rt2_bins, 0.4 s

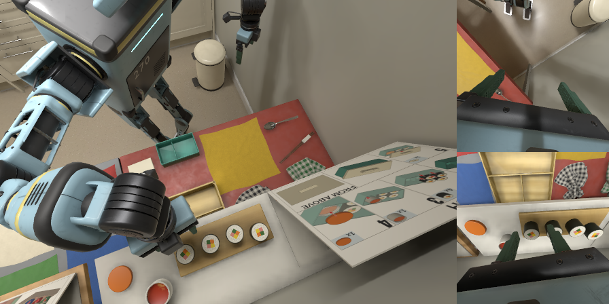R 508 -458 452, 21 -14 -97, 53 85 0, 57. L 358 266 232, 0 -1 -100, 1 100 -1, 110. Base. Camera 578 -406 964, -11 31 -94, 90 44 4

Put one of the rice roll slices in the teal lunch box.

0 144 114 125 129 129 126 123 128 128 128 128 128 128 0 128 128 128
